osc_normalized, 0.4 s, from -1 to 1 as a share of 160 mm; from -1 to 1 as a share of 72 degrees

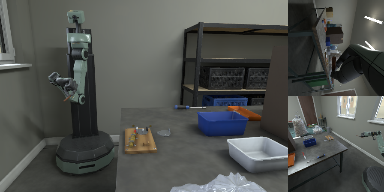R 571 -68 112, 84 -1 -54, 27 88 40, 0, tips 20 44 148, 22 67 150, 8 54 77, -13 52 68. Base. Camera 1807 36 361, -93 31 -22, 32 95 1

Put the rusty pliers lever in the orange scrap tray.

[0.000, 0.000, 0.000, 0.000, 0.000, 0.000, 1.00, 0.000, 0.000, 0.000, 0.000, 0.000, 0.000, 0.000, 0.000, 0.000, 0.000, 0.000, 0.000, 0.029, 0.000, 0.015]
